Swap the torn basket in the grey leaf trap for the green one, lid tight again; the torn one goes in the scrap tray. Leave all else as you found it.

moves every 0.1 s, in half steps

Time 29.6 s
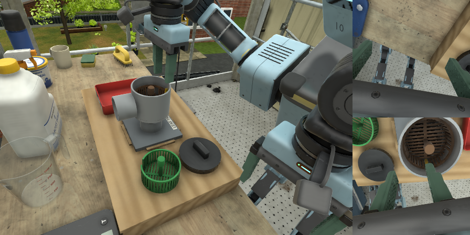C540 R494565366501600500443501582042e517535436 L546577291500600501436500576110e607534245

R456564529
R480572511
R496560501
R500540500
R500518500
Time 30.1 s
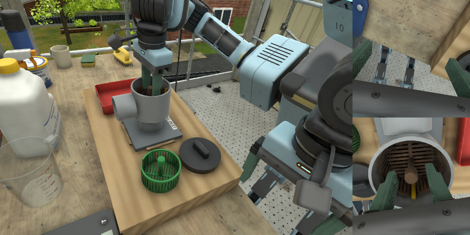C540 R489580370500600500443500582042e515544440 L546577291500600501436500576110e607534245

R500506500
hold
hold
R500500500500500500460
R500500500500500500460
R500500500500500500463
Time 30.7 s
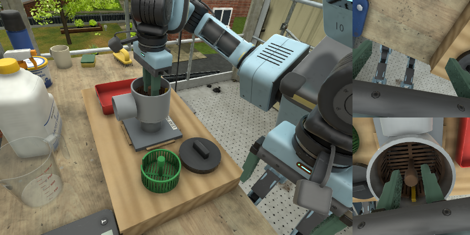C540 R489581370500600500443500582022e515544440 L546577291500600500436500576110e607534245

hold
hold
hold
R500498500
R500482500e499498496
R500462500
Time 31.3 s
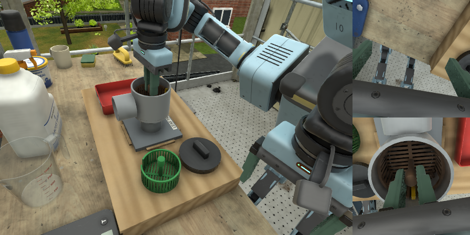C540 R489578370500600500443500582016e515544440 L546577291500600501436500576110e607534245

R500436500
R500416500
R500412502
R492418511e519452485
R469438537500506500500e528458501
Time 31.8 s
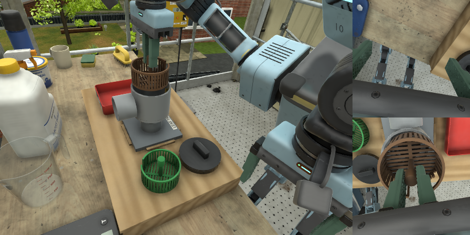C540 R487557372500600500443500582016e518534436 L546577291500600501436500576110e607534245

R445462565500514500500e532470516
R429486589500520500500e526486523
R421502598500522502500e514504523
R422526594502522502500e508514524
R427548586502524500500e498526522
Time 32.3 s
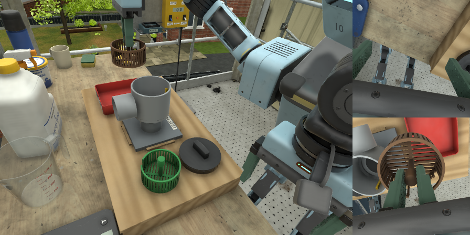C540 R469558395500600500460500592016e523532441 L546577291500600500436500576110e607534245

R441572571502524500500
R454596555500522500500
R472610533500518500500
R485610518500512500500
R493586507500506502500
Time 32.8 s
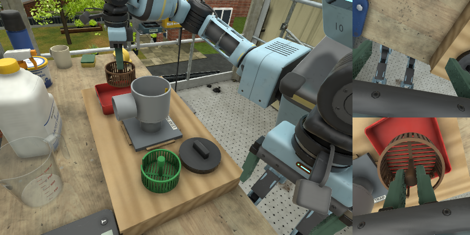C540 R460584406501600500475500597016e520547448 L546577291500600501436500576110e607534245

R498556502
R500526498
hold
hold
hold
R502512500
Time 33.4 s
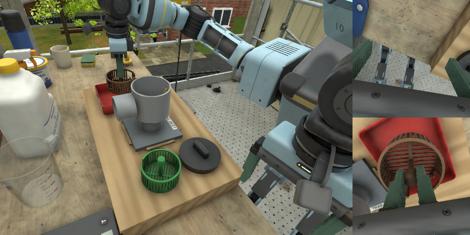C540 R460589406500600500475500597016e520553450 L546577291500600501436500576110e607534245

R502526502
R500542502
R500552500
R500546500
R500530500
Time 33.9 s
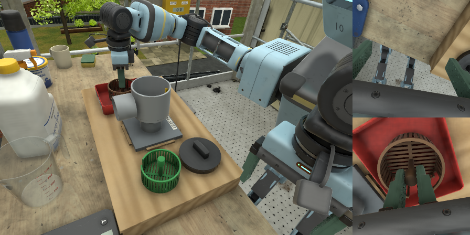C540 R460598406500600500475500597016e520561452 L546577291500600501436500576110e607534245

R500514500
hold
hold
R502500500500500500514
hold
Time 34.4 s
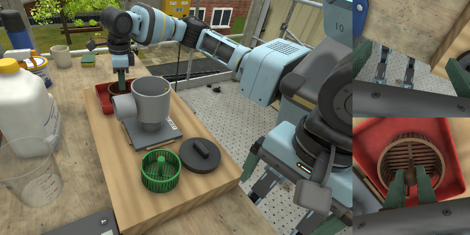C540 R460601406500600500475500597016e520563452 L546577291500600501436500576110e607534245

R500500500
hold
R500498500500500498511
R500484500
R500462500
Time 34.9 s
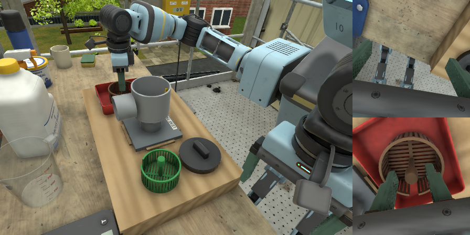C540 R460599406501600500475500597041e520561452 L546577291500600500436500576110e607534245

R502426498
R505400493502498502500
R513390476502490502500
R522398455500482500500
R533418431500474498500
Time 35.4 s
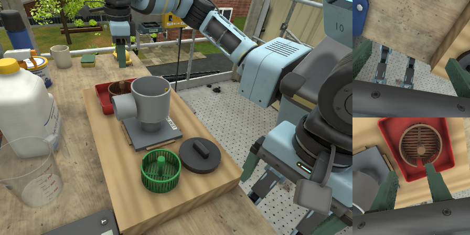C540 R463573399500600500467500594041e521543446 L546577291500600500436500576110e607534245

R542440412500468500500
R549466397500464500500
R552482390500464500500
R555494386500464500500
R556500384498464500500
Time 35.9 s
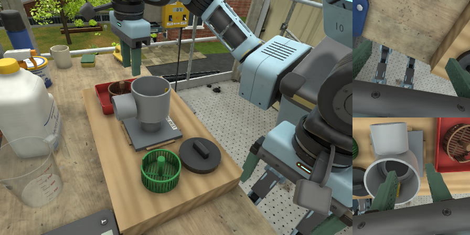C540 R477566371499600501438499578041e520528434 L546577291501600500436500576110e607534245

R555502386498464498500
R555502386498464498500
R556506384498464500500e487476426
R555514388498466500500e475496424
R551534395500466500500e460522428
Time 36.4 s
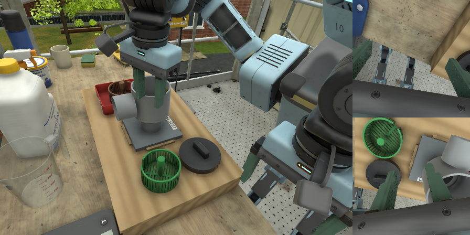C540 R491568340500600501416500554041e516521415 L547577291500600500436500576110e607534245

R543554408500468500500e455538435
R531576430498474500500e460544452
R521588453498482500500e471538468
R510574477498490500500
R503550492
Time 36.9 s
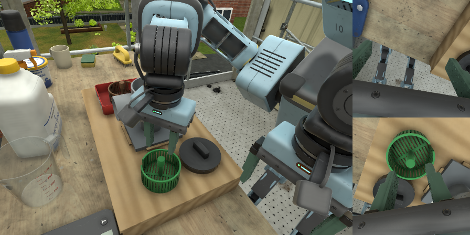C540 R498586326500600501407500538041e507530402 L546577291501600500436500576110e607534245

R500524500
hold
hold
hold
R502512502
R504526503
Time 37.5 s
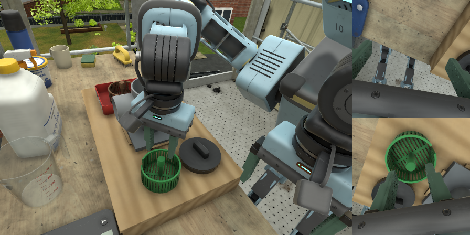C540 R498590326500600500407500538041e507532403 L546577291500600501436500576110e607534245

R504544503
R502552502
R502546502
R500532502
R500516500
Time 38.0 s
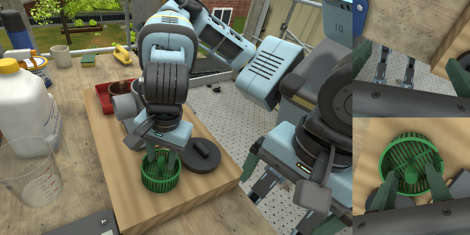C540 R499601327500600500407500538041e505535403 L546577291500600501436500576110e607534245

hold
hold
hold
R500500500500500500460
R500500500500500500460
R500500500500500500460
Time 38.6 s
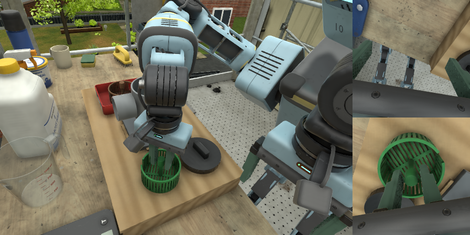C540 R499602327500600500407500538019e505535403 L546577291500600501436500576110e607534245

hold
hold
hold
R500490500
R500474500
R500450500500506500500
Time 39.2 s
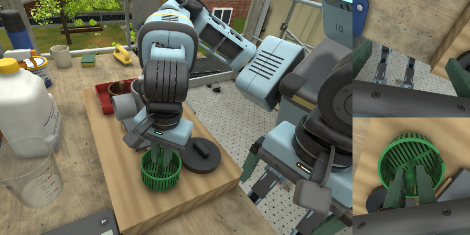C540 R499598327500600500408500538016e505535403 L546577291500600501436500576110e607534245

R500428500500514500500
R500416500500534500500
R500414502500562500500
R499416506500584500500
R498416512500598500500
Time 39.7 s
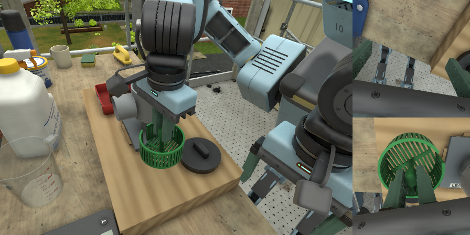C540 R498576328500600500439500579016e511525404 L546577291500600501436500576110e607534245

R496418522500604500500
R492422531500606500500
R490430545500608500500
R486442556500608500500
R484456568500608500500
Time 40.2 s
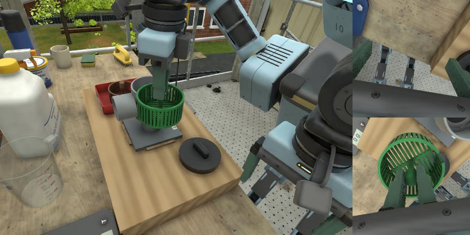C540 R496557339500600500533500594016e520515410 L546577291500600501436500576110e607534245

R482470576500606500500
R479482582500606500500
R479492584500604500500
R479502582500590500500
R481508582500570500500
